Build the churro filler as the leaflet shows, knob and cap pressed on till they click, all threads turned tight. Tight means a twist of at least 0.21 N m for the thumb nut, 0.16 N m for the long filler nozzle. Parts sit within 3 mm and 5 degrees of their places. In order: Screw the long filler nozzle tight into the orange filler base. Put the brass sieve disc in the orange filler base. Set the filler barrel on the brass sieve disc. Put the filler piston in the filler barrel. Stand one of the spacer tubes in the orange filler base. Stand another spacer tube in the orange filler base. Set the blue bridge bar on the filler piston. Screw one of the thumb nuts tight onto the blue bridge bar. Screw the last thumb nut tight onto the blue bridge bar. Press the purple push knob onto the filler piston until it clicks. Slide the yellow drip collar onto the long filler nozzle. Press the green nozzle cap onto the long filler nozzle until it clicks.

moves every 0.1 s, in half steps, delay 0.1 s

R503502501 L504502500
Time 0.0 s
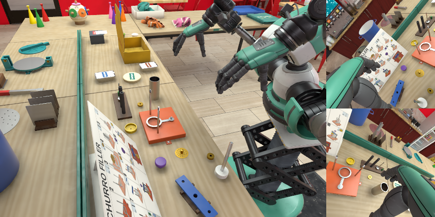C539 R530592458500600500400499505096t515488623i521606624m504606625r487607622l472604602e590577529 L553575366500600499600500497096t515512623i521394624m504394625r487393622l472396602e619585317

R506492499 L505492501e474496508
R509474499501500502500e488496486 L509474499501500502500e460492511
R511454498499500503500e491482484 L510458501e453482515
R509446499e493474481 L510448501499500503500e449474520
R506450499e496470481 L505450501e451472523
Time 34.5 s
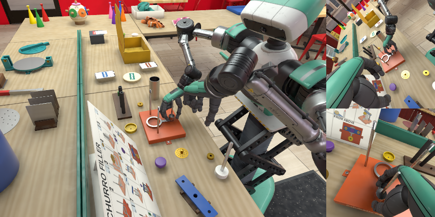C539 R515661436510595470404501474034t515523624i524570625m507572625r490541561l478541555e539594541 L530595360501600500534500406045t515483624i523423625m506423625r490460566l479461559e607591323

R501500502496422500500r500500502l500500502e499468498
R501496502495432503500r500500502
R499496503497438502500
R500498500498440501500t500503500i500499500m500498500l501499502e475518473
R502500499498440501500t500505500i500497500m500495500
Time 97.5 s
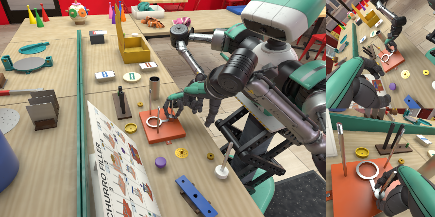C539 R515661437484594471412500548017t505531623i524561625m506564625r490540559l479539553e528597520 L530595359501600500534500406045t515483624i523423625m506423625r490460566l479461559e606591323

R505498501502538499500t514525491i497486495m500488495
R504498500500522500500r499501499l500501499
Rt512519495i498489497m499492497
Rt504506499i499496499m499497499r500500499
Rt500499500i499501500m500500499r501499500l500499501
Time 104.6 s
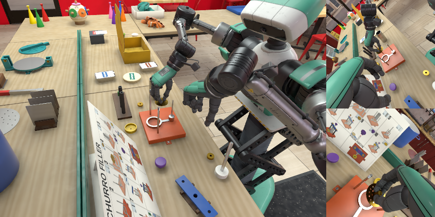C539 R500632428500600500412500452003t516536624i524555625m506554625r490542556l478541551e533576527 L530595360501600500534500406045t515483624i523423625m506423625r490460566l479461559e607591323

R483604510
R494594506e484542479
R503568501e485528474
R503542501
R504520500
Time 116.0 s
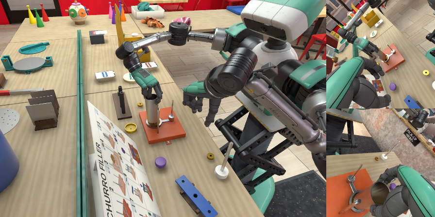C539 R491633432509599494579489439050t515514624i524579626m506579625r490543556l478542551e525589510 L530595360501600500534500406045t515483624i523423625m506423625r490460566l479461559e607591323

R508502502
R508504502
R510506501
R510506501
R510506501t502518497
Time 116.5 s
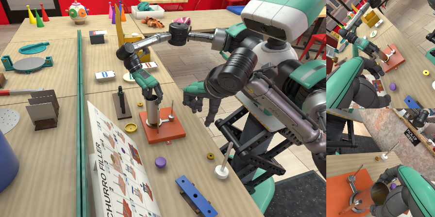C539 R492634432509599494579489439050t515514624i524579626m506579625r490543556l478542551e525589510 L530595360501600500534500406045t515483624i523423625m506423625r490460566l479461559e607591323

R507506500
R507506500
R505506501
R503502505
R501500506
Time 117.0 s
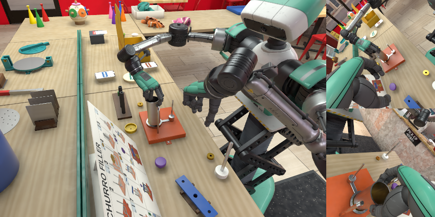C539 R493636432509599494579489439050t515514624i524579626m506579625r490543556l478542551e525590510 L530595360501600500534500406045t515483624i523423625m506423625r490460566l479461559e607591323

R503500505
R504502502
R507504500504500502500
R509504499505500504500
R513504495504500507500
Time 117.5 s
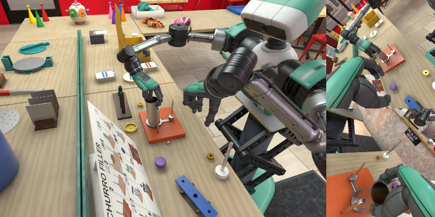C539 R492637432508600494579490439050t516514624i524579626m506579625r490543556l478542551e525591510 L530595360501600500534500406045t515483624i523423625m506423625r490460566l479461559e607591323

R515506494505500509500
R518506494508500509500
R516506495508500509500
hold
hold
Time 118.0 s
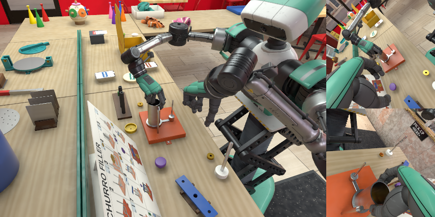C539 R494639431501600500579499439050t515514624i524579626m506579625r490543556l478542551e525589510 L530595360501600500534500406045t515483624i523423625m506423625r490460566l479461559e607591323

hold
R505502501t500509499i500495499m500496499
Rt500499500i500499500m500499500
Ri500501500m500501500
R504502502t500499500i500502500m500502500
Rt500499500i500503500m500503500
Rt500498500i500503500m500503500
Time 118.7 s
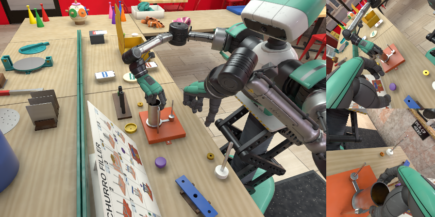C539 R495639431501600500579500439054t515511624i524580625m506581625r490543556l478542551e525589510 L530595360501600500534500406045t515483624i523423625m506423625r490460566l479461559e607591323

Rt500495500i500505500m500505500r500498504l501498502
Rt500496500l500499503
Ri500503500r500498507l501498505
Rr500500504l500499504
R505490501r500500504
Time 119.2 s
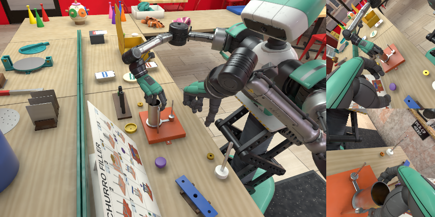C539 R495639431501600501579500439064t515507624i524586625m506586625r490541562l479540555e525589510 L530595360501600500534500406045t515483624i523423625m506423625r490460566l479461559e607591323

R505474501r500500502l500500502
R511446498r500500502e496480470
R517420497501502502500r500500502l500500502e497468471
R537404492501504502500e501462478
R557402486500508500500t500502500i500499500m500498500r500499501l501499501e504466486
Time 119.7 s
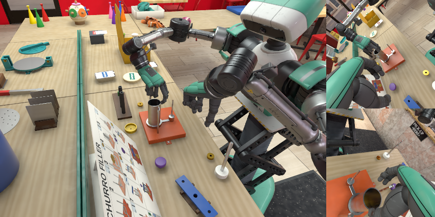C539 R496627430500600501579501438064t515507624i524586625m506586625r490541565l478540559e526585511 L530595360501600500534500406045t515483624i523423625m506423625r490460566l479461559e606592323

R581416481500510500500t500507500i500493500m500493500e505468493
R599442475500514500500t500512500i500488500m500488500e503478498
R610462471500516500500t500512500i500488500m500488500e505484504
R616488470499516498500t500511500i500489500m500489500e502490499
R619498466499516498500t500508500i500494500m500495500
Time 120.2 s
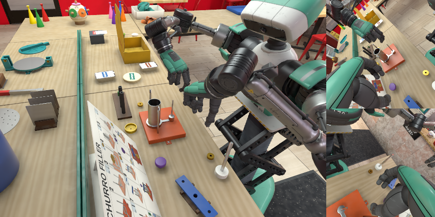C539 R519610423500600501571501430040t515519625i524574626m506574625r490540566l479539559e529575516 L530595360501600500534500406045t515483624i523423625m506423625r490460566l479461559e606591323

R621508465499516498500t500503500i500496500m500496500
R618514460500518500500t500499500m500499500e497490474
R613514451500520500500t500504499i499496499m500496499r500500499e497480467
R605516437499522498500t500502500i499500500m500499500r500500501e497474442
R594516423497524499500i500501500e498468425
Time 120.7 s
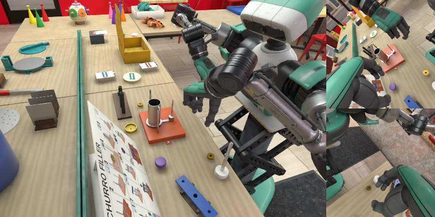C539 R548612412500600501559501420027t515525624i523567625m506567625r490540566l479539559e531570515 L530595360501600500534500406045t515483624i523423625m506423625r490460566l479461559e606592323

R573520407498526501500m500501500e500470408
R552518394498528501500m500501500e505472393
R525522384498528501500e507488388
R506522379498528501500r500500499e513496386
R497526386498526501500e514510395
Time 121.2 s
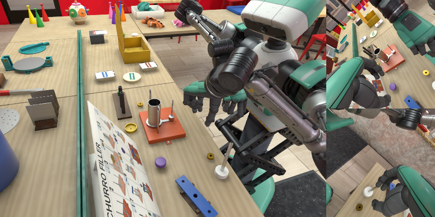C539 R562616386500600501540501408028t515525625i524568625m506568625r490540567l479539559e533558492 L530595360501600500534500406045t515483624i523423625m506423625r490460566l479461559e606591323

R496528401497522502500e516514408
R498530432497516502500
R500530463
R499522487
R499510498498502501500
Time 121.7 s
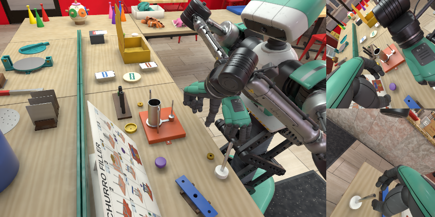C539 R561623368500600501526501404028t515525625i524568625m506568625r490540566l479539559e539557473 L530595360501600500534500406045t515483624i523423625m506423625r490460566l479461559e606591323

hold
R503500501
hold
R503508501
R503516501
R504528502
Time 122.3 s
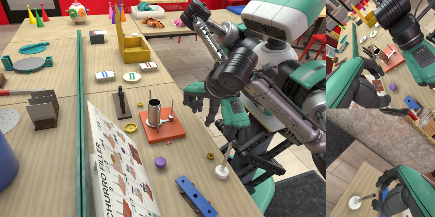C539 R560624368500600500526500403028t515525625i524568625m506568625r490540566l479539559e539558472 L530595360501600500534500406045t515483624i523423625m506423625r490460566l479461559e606591323

R504534502
R504534502
R503526501t500502500i500498500m500499500
R503514501t500506500i500495500m500495500
hold
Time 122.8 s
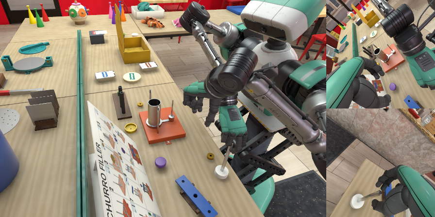C539 R560631368500600500526500403027t515526625i524568625m506568625r490540566l479539559e538560471 L530595360501600500534500406045t515483624i523423625m506423625r490460566l479461559e606591323

Rt500505500i500495500m500495500
Rt500505500i500495500m500495500
Rt500505500i500495500m500495500
Rt500505500i500495500m500495500
Rt500505500i500495500m500495500
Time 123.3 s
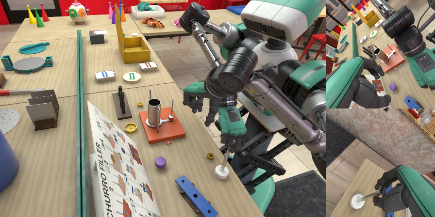C539 R560632368500600500526500403011t515534625i524560625m506560625r490540566l479539559e538560471 L530595360501600500534500406045t515483624i523423625m506423625r490460566l479461559e606591323

Rt499505500i500494500m500495500
Rt500500499i500499500m500495500
Rt500506498i499497499m500498499
Rt501512496i499496498m500497498r500500498l500501498
Rt501514496i499495498m500497497r500500497l501500497
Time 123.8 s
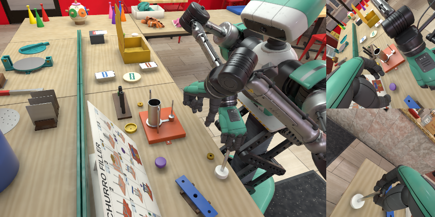C539 R560632368500600500526500403005t515535625i524556626m506555626r490540566l479539559e538560471 L530595360501600500534500406045t515483624i523423625m506423625r490460566l479461559e606591323

Rt501512496r500500497l501500497
R504494502i499494498m499495498r500500497l501500497
R505484504t501510497m499495498r500500497e491512505
R506470518i498494498r500500497l500500498e489506518
R508460537t501510497r500500497l500500498e486500536
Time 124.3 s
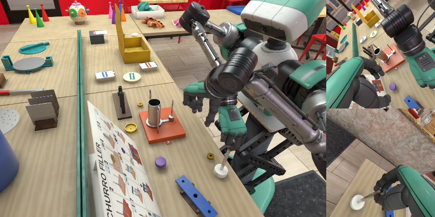C539 R560630368500600500526500403003t515538624i525556626m506556625r490540561l479539555e538559472 L530595360501600500534500406045t515483624i523423625m506423625r490460566l479461559e606591323

R506450563t501511496i498493497m500495497l500501498e482496561
R507444584t502513495i498492497m500494497r500501498e482492582
R508444597t502514495r499501498l500501499e483496595
R506442603i498492497l500501499e487500602
R494444602r500501499e488514604
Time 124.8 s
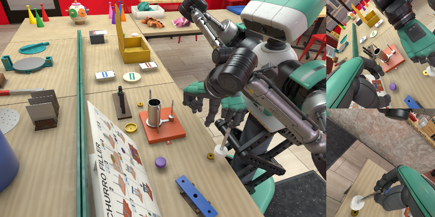C539 R561618384500600500526500403002t515539624i524556626m506555625r490541558l479540552e537552489 L530595360501600500534500406045t515483624i523423625m506423625r490460566l479461559e606591323

R479442600e488528604
R455444590r500501499l500501499e489538594
R436446581e490544579
R422450568e489546557
R408454557r499501499e489542541
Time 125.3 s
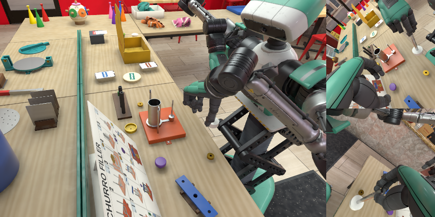C539 R552603409499600499525499403002t515539624i524556626m506555625r490542557l478542551e538555516 L530595360501600500534500406045t515483624i523423625m506423625r490460566l479461559e607591323

R401458548e488534519
R397462541e486528504
R394462536e482524489
R392464532e479520475
R393468531500500500500e478514466
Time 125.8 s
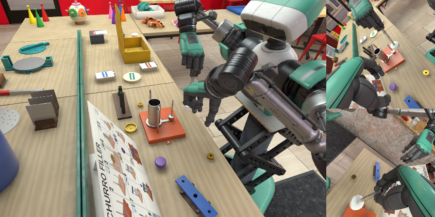C539 R527592421500600500525500403002t515539624i524556626m506555625r489542556l478542551e538562525 L530595360501600500534500406045t515483624i523423625m506423625r490460566l479461559e606591323

R395470530e478510457
R404476530e478508453
R417482525e477508448
R439492519e481504451
R460502514
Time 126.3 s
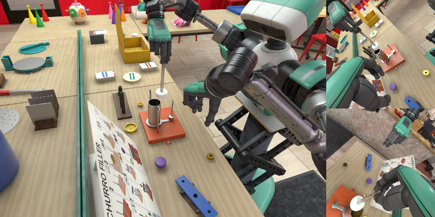C539 R500585428501600500526499403002t515539624i524556626m506555625r489542556l478542551e535564521 L530595360501600500534500406045t515483624i523423625m506423625r490460566l479461559e606591323

R480510509
R496516505
R503518501
R505518501
R505518501
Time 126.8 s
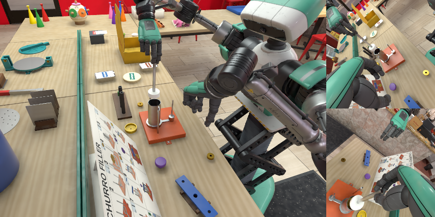C539 R494588430500600500525500403002t515539624i524556626m506555625r489542556l478542551e534565519 L530595360501600500534500406045t515483624i523423625m506423625r490460566l479461559e606591323

R505518501
R504516500
R504514500
R504510502
hold
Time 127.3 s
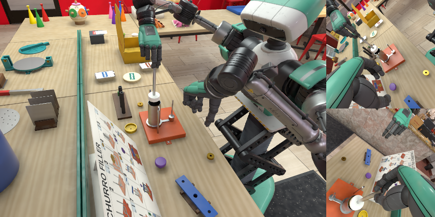C539 R494592430500600500525500403002t515539624i524556626m506555625r489542556l478542551e534567521 L530595360501600500534500406045t515483624i523423625m506423625r490460566l479461559e606591323

hold
hold
R504502500
R506506499
R507510500
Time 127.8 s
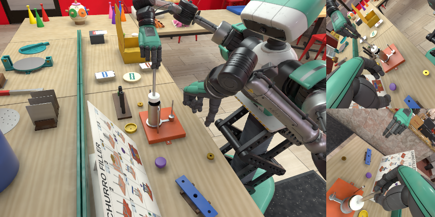C539 R494593430500600500525500403002t515539624i524556626m506555625r489542556l478542551e534567521 L530595360501600500534500406045t515483624i523423625m506423625r490460566l479461559e606591323

R507508500
R507508500
R507508500
R505510501
R504512500
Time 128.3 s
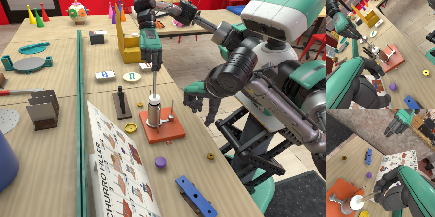C539 R495595430500600500525500403002t515539624i524556626m506555625r489542556l478542551e533568521 L530595360501600500534500406045t515483624i523423625m506423625r490460566l479461559e606591323

R503514501
R504512502t501513495i498491496r500501500
R504508502
hold
hold
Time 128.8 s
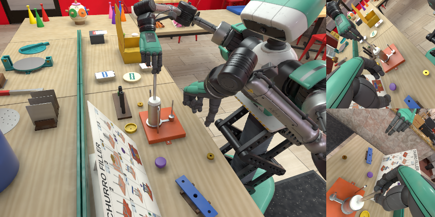C539 R494598430500600500525500403002t515539624i524556625m506555625r490543556l478542551e533569522 L530595360501600500534500406045t515483624i523423625m506423625r490460566l479461559e606591323

hold
R504508507497500499500
R503516510495500499500
R502532511495500499500e492518493
R503546505
R504564502498500501500
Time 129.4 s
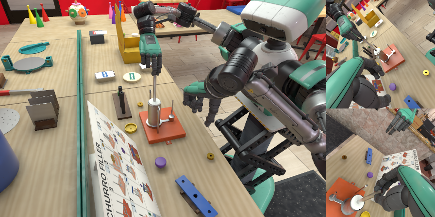C539 R494601431501600497526497403002t515539624i524556625m506555625r490543556l478542551e533571524 L530595360501600500534500406045t515483624i523423625m506423625r490460566l479461559e606591323

R504574502
R504572502
R504560502e485526481
R505544501e485518478
R505526501e487512477 Le475500510
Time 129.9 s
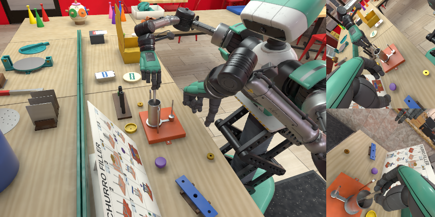C539 R494618431501600497526497403002t515539624i524556625m506555625r490543556l478542551e533577527 L530595360501600500534500406045t515483624i523423625m506423625r490460566l479461559e606591323

R503512501
R503500501
hold
hold
R503502501t501510497i499493498m500496498
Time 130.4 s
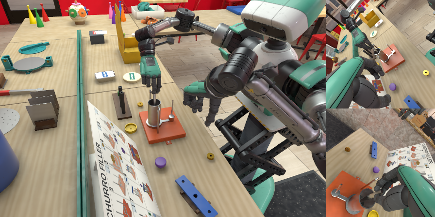C539 R494621431500600497526497403002t515539624i524556625m506555625r490543556l478542551e533578528 L530595360501600500534500406045t515483624i523423625m506423625r490460566l479461559e607591323

R504502502500498500500t500503499i500498499m500498499
Rt500499500i500501500m500501500
R504502502500500500500t500499500
Rt500498500i499502500m500502500
Rt500498500i499502500m500503500
Rt500494500i500506500m500507500r500499501l500499501
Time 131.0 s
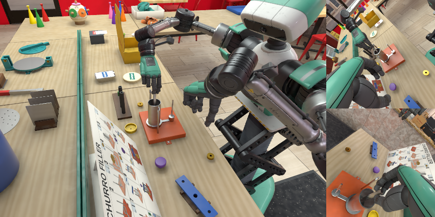C539 R494621431500600497526497404006t515536624i524558625m506556625r490543556l478542551e533578528 L530595360501600500534500406045t515483624i523423625m506423625r490460566l479461559e607591323

Rt500492500i500509500m500510500r500500503
Ri500506500m500507500r500499504l501498505
Rr501497505l501499504
R503498501r500498506l501499506
R503488501r500499505
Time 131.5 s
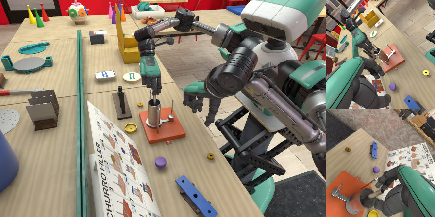C539 R494622431500600497526497404023t515528624i524566625m506566625r490541560l479540555e533578528 L530595360501600500534500406045t515483624i523423625m506423625r490460566l479461559e607591323

R503474501500502500500l500499503
R497452506500506500500r500500502
R486436512500512500500t500497500i500503500m500503500l500500501
R461436525502528499500t500496500i500504500m500504500e498474476
R436452537503544501500
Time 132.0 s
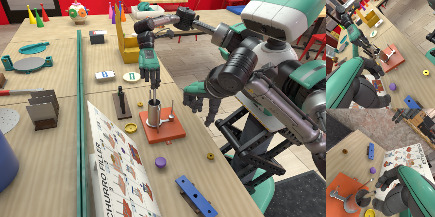C539 R492612432500600496522496402025t515527624i524567625m506567625r490540566l478539559e533576528 L530595360501600500534500406045t515483624i523423625m506423625r490460566l479461559e607591323

R418484545503556501500
R412516548503560501500
R413542550502560499500
R419554547503558501500
R425568543503552501500e484514477
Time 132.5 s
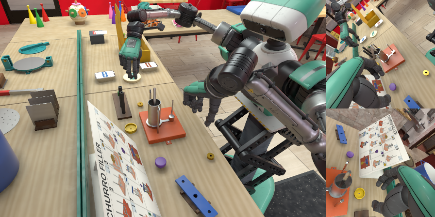C539 R472610443500600498476498403032t515524624i524570625m506570625r490540566l478539560e536573530 L530595360501600500534500406045t515483624i523423625m506423625r490460566l479461559e606591323

R436576537503544501500e481516472
R456580528503532501500e478522469
R473580518501520502500e475532468
R491562508501510502500e479526471
R500540504
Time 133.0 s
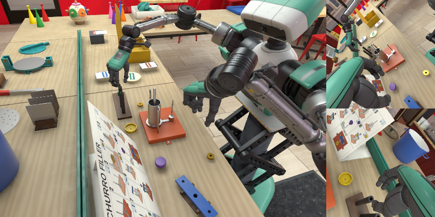C539 R457628451501600500444500417032t515524624i524570625m506570625r490540566l478539560e535576530 L530595360501600500534500406045t515483624i523423625m506423625r490460566l479461559e607591323

R505518501
R506508503
hold
hold
R504508502
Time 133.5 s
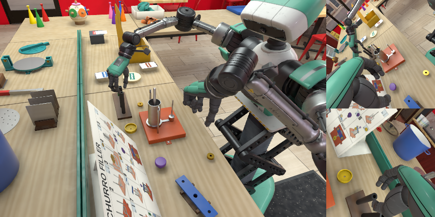C539 R456634451500600500443500418032t515524624i524570625m506570625r490540566l478539560e534578531 L530595360501600500534500406045t515483624i523423625m506423625r490460566l479461559e606591323

R505518504
R506530506
R506538506
R505536504
R504524502t500503500i500498500m500498500
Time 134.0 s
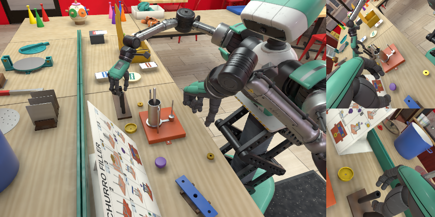C539 R456639452500600500443500418032t515524624i524570625m506570625r490540566l478539560e534580531 L530595360501600500534500406045t515483624i523423625m506423625r490460566l479461559e606591323

R505512501t500505500i500495500m500496500
Rt500505500
Rt500504500i500495500m500496500
Rt500504500i500495500m500496500
Rt500504500i500495500m500496500
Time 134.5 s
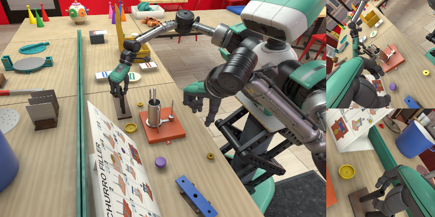C539 R456642452500600500443500418022t515529624i524565625m506566625r490540566l478539560e534581531 L530595360501600500534500406045t515483624i523423625m506423625r490460566l479461559e606591323

Rt500504500i500495500m500496500
Rt500504500i500495500m501496500
Rt500504500i500495500m501496500
Rt500499500i500500499m500496500
Rt501505498i499498499m500499499r500500499
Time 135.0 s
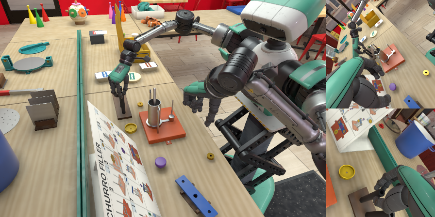C539 R456642452500600500443500418012t515533625i524558626m507561625r490540566l478539560e534581531 L530595360501600500534500406045t515483624i523423625m506423625r490460566l479461559e606591323

Rt502512496i499495498m499497498r500500497l501500498
hold
R505498501t501510497r500500497l501501497
R505488501m500496498r500500497
R504470502r500500497l501500498
